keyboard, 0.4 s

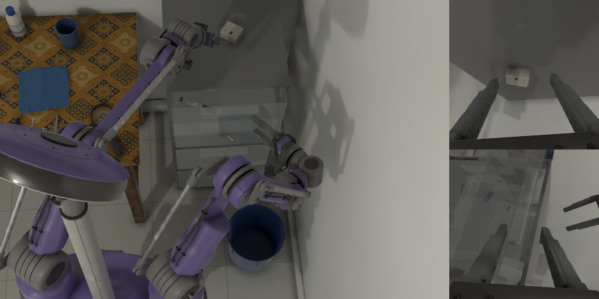R 155 1659 815, -60 30 74, -18 -95 24, 52. L 16 1569 1055, 32 82 47, -93 19 31, 80. Camera 1875, 3 91 40, 100 -4 0

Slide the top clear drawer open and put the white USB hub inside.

R> a3 f11 w10 l1 L> d29 f16 w25 i12 e9 j4
